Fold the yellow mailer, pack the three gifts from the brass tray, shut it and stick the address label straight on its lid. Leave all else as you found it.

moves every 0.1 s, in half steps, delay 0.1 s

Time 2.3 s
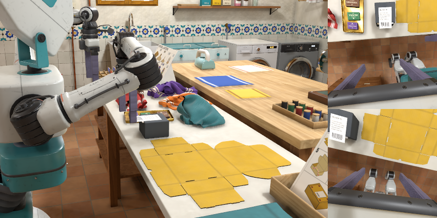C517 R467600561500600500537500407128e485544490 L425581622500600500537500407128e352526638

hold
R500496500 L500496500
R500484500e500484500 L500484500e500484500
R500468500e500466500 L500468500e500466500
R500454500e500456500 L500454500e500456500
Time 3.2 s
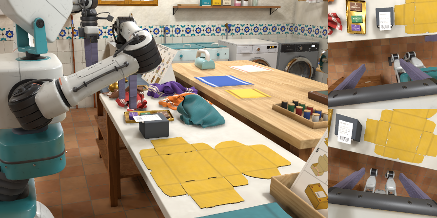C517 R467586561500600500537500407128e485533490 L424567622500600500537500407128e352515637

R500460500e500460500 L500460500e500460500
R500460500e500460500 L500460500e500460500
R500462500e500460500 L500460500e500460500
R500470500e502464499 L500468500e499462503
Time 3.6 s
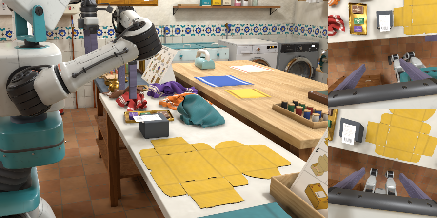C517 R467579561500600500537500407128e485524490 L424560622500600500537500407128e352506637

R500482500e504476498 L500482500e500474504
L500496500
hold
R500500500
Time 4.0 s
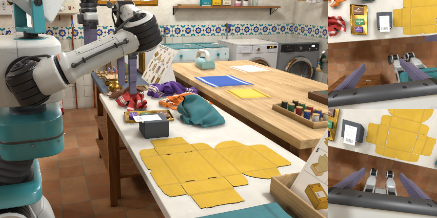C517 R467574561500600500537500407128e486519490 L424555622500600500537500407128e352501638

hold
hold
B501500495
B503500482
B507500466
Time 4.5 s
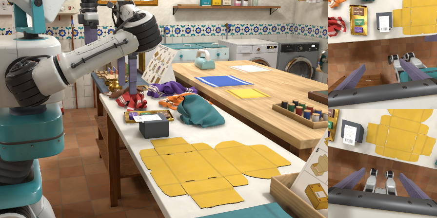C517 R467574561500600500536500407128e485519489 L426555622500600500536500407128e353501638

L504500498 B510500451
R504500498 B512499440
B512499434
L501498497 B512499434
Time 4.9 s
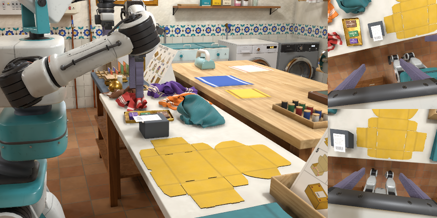C517 R477574548500600500521500402128e484519477 L446555615500600500521500402128e373501642

B511499438
B510500448
B507500462
B504500479
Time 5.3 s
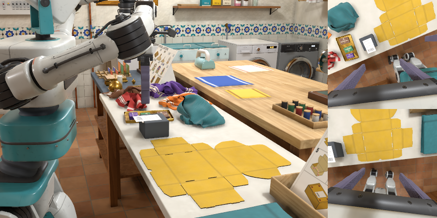C517 R485574533500600500503500400128e479519460 L466555604500600500504500400128e401500643

L496500502 B503500497
R499500503 L497500504 B509500516
B518500535
R502502504 L502502504 B527501550
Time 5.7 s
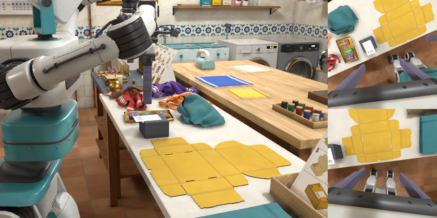C517 R486574532500600500503500400128e480519458 L467555604500600500503500400128e405501643

B532502559
B534502561
B531502557
B525501547
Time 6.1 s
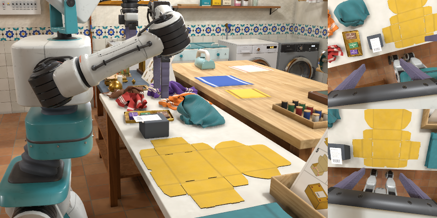C517 R498575552500600500522500402128e502519475 L466555619500600500522500402128e397501645

B517500532
B507500514
R501498497 L501498497
hold
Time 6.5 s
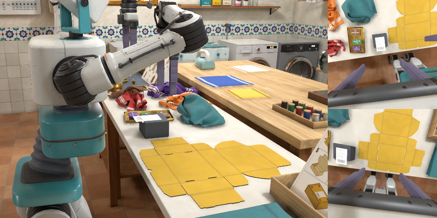C517 R501575560500600500530500405128e515519488 L464555624500600500530500405128e393501646

hold
hold
hold
hold
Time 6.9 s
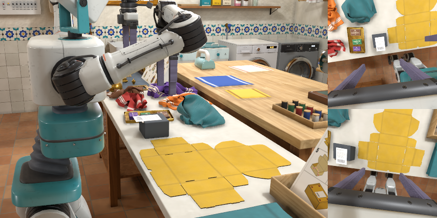C517 R501574560500600500529500404128e514519487 L464555624500600500529500404128e393501645

hold
L501500502499498498500
L503502501496494497500
L505504502493490495500
L509504504488484490500e484518508
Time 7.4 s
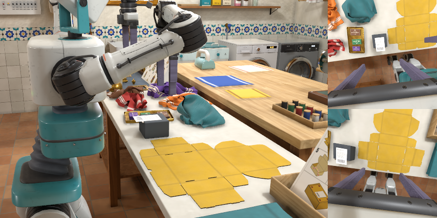C517 R501574560500600500529500404128e514519487 L464555624502600498532498405128e392501646

L514506506483478489500e477524512
L519508506479474486500e477534517
L523510506475470484500e475542520
L528510506469466485500e473550521
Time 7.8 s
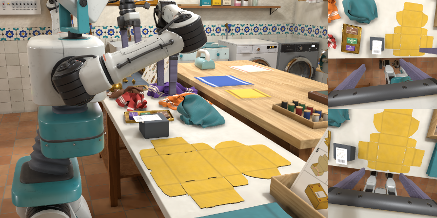C517 R501574560500600500529500404128e514519487 L468557625513598486547481414128e388507649

L533508503464462483500e476558524
L540508499459462483500e482566526
L548508492456462485500e489570526
L555508489450462488500
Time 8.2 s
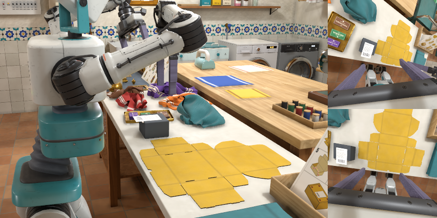C517 R501574560500600500529500404128e514519487 L476559626531588465564453439128e383519654

L561506483447462490500e506578524
L567502473444466493500e518584525
L573498463442470497500e531582524
L579494453440474502500e545578521
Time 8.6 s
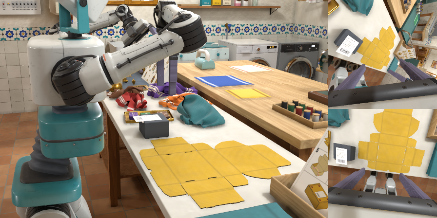C517 R501574560500600500529500404128e514519487 L490560621549566443571432483128e384537659

L580494442444482505500e560572518
L574506435454492507500e568564513
L565526436474504507500e577546509
L552552436499518503500e588538503
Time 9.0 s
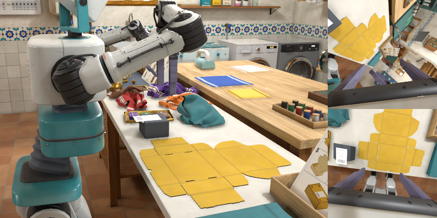C517 R501574560500600500529500404128e514519487 L506560608553544427575436516128e397553663

L540576435520530499500e594528498
L530592437532538496500e596516492
L524592442538542495500e599504486
L520588448543542495500e596494480
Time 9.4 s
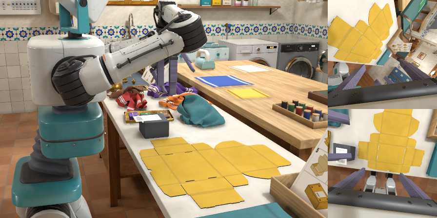C517 R501574560500600500529500404128e514519487 L515577594535555424575435487128e418560663

L516584458546542496500e592482476
L511576469547542495500e585470473
L511568483548540497500e579462469
L512558496548536497500e572460466
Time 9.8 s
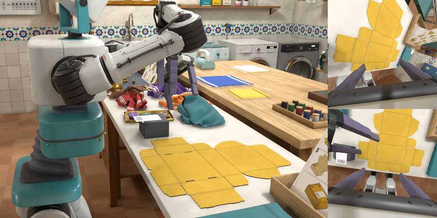C517 R501574560500600500529500404128e514519487 L518595586514578439562445443128e439556658

L512548510546532496500e562458467
Re500502500 L512538518544528497500e551456468
L514528526542524498500e544456468
L515518528537522496500e538458469
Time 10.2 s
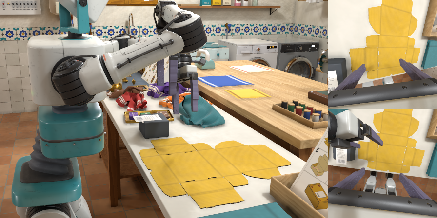C517 R501574560500600500529500404128e514519487 L521605588504594467544469416128e453548651

L512512527532518496500e529466473
L510506524526514498500e524472476
L509504520520510499500
L506502515513506500500
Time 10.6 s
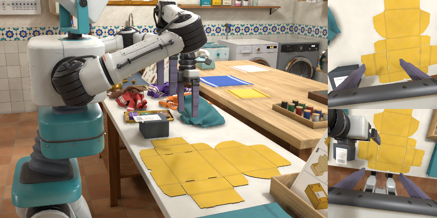C517 R501574560500600500529500404128e514519487 L523607593502599487533487407128e460540645

L504500507509502500500
L501500502
L500500500500500500500
hold
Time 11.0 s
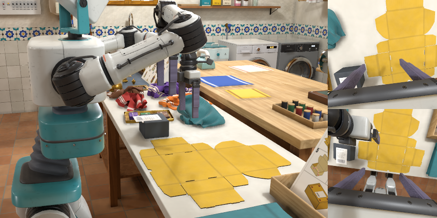C517 R501574560500600500529500404128e514519487 L524607595502600494531494405128e461538643

hold
R524516478500500500460 L505512502500500500460
R548532454503500501460 L511524503500500500460
R561542440503500501460 L514530504500500500460
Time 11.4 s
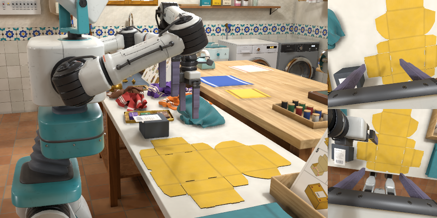C517 R505577557500600500529500404127e515520485 L525609596502600493530493405128e461539643

R564544437503500501460 L515532503
R564546437503500501460 L516536505499500498460
R566546437503500501472e506530431 L516538505500500500460
R568546436 L517538507500500500472
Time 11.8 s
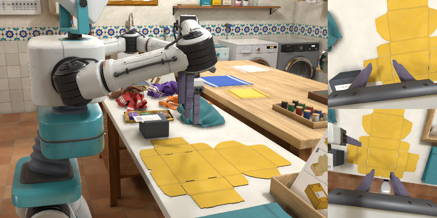C517 R519586543499600503530503405050e519529469 L528617597502600493530493405067e463543642

R567544435 L516538505
R565546436503500501500 L516538505
R566544437 L516538505
R566546437502500499500 L514538504
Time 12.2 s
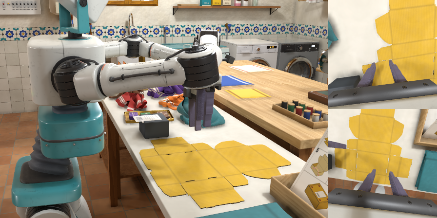C517 R531595531498600504530505405050e519536455 L531624598502600493530493405050e465547640

R566548440502498499500 L512538505
R565558447 L511536503
R562568460502500499500 L508534502
R557578479 L508530502
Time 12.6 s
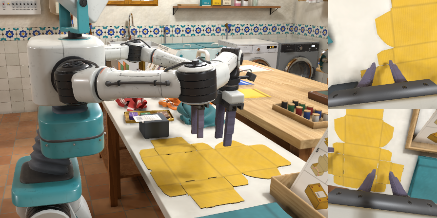C517 R548608518498600506531506405050e517543446 L534633599502600493530493405050e467551638

R551584493e507528517 L505528502
R543590504 L503526501
R535590511 L503524501
R525584509 L503520501
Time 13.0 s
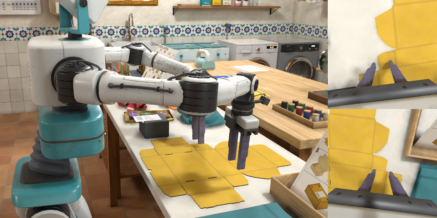C517 R558627516498600506530507405050e518550449 L535639599502600493530493405050e468555637

R515572508 L501516502
R507554505 L500512500
R504540503 L500510500
R501522502 L500506500
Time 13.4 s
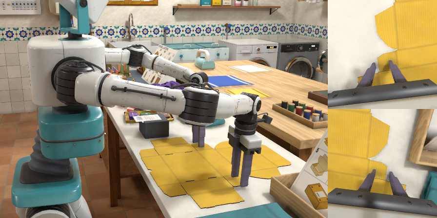C517 R561641517498600506530507405050e519558453 L535642599502600493530493405050e469556636

hold
hold
R498504508 L502504495
R494502514 L502504487
